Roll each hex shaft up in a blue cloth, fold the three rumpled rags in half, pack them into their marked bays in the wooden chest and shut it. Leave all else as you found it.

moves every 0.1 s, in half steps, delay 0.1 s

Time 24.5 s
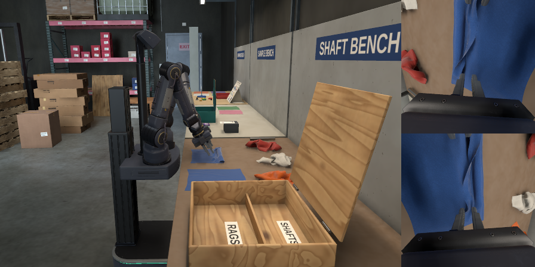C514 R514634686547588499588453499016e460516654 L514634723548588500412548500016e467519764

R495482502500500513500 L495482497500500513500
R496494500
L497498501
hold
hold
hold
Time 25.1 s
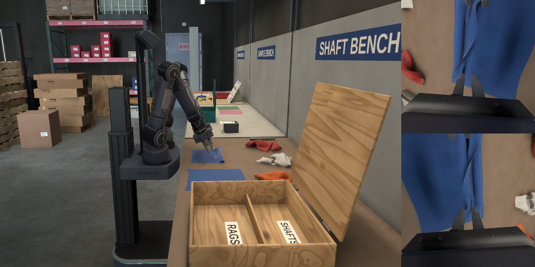C514 R514632686542591499591458499016e460516650 L514632723542591500409542500016e465519766

hold
L497500501
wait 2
L500500500
hold
R511498501499500506540 L511498501499500506540
R532496503501500516540 L529496504498500517540
R548496502500500522540 L546496506499500524540
R553498502500500527540 L551498506501500525540
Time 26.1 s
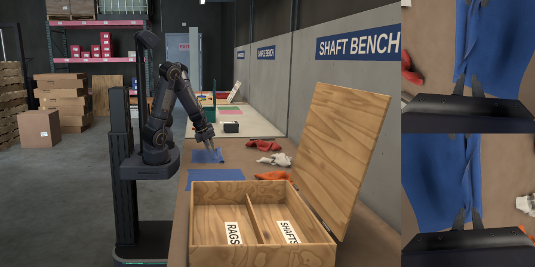C514 R518632686535594499594465499016e465518648 L518632724535594500406535499016e469520769

R551498501500500527540 L548498502501502525540
R547500500501500525530 L546498501501502525531
R549502500500500522500 L547502500500500522500
R552504500502500519500 L552506500499500520500
R554508501502500519500 L552508500500500518500
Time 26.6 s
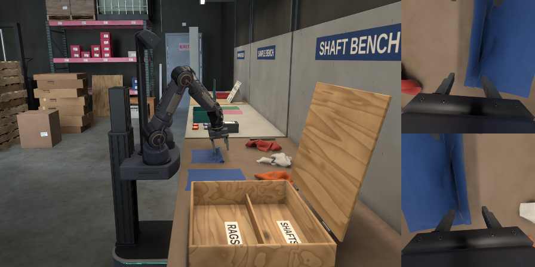C514 R532632686513599499599487499064e480525647 L531632724513599500401513500064e482528770

R545512500501500516500 L545510500500500518500
R534514499500500513500 L533514501501500516500
R514516498499500511500 L515516501500500509500
R500516500 L501516498500500504500
R491516500 L491514500
